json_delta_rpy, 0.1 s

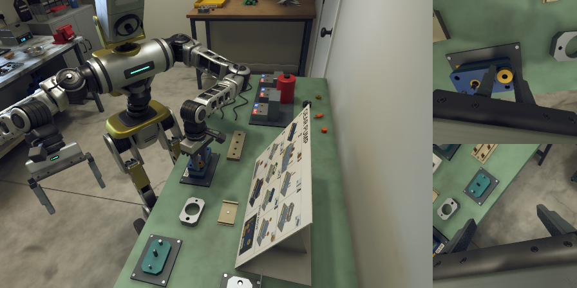R 439 -371 1064, 47 -2 -88, -6 -100 0, 110. L 438 -6 925, 0 0 -100, 24 -97 0, 32. Base. Camera 994 -357 1558, -61 46 -65, 65 76 -6

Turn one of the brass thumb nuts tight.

{"left": {"rotation": {"roll": 0.0, "pitch": 0.0, "yaw": 11.6}}}
